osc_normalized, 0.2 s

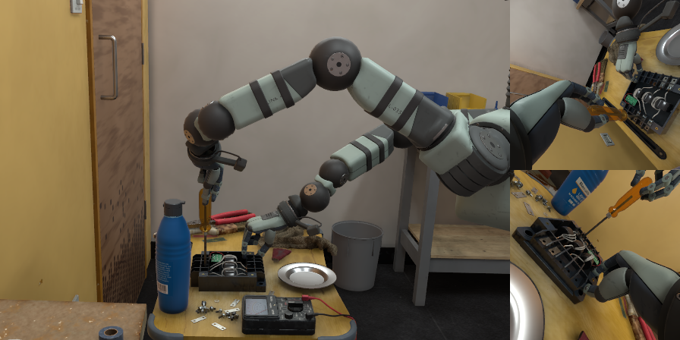R 523 265 31, 22 22 -95, 64 70 31, 7, tips 13 25 104, 13 51 106, 6 38 53, -9 36 46. L 542 388 194, 18 4 -98, -46 89 -5, 16, tips 12 -25 104, 20 -51 105, 6 -56 105, -9 -36 47. Camera -260 1230 566, 61 -75 -26, -77 -63 3

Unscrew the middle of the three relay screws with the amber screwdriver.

[0.000, 0.000, 0.000, 0.000, 0.000, 0.000, 1.00, 0.000, 0.000, 0.000, 0.000, 0.000, 0.000, 0.000, 0.000, 0.000, 0.000, 0.000, 0.000, -0.005, -0.002, 0.005, 0.006, 0.012, 0.103, 0.96, 0.000, 0.000, 0.000, 0.000, 0.000, 0.000, 0.000, 0.000, 0.000, 0.000, 0.000, 0.000]
